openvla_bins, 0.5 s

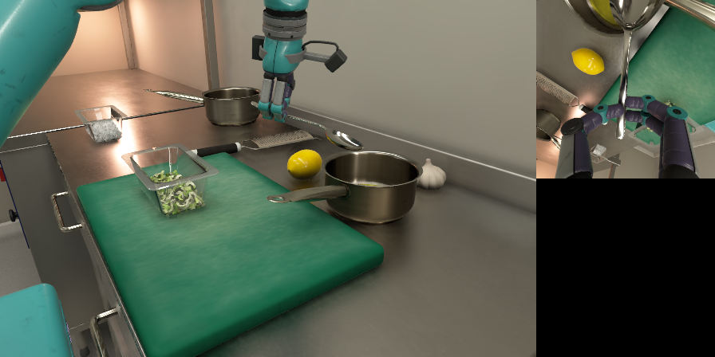R 16 -97 605, -4 80 60, -34 55 -76, 0, tips 0 -9 108, 10 6 109, -10 5 108. Camera 1208, -3 -91 -40

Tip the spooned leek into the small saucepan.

100 153 118 99 108 48 0 128 128 128 128 128 128 128 128 128
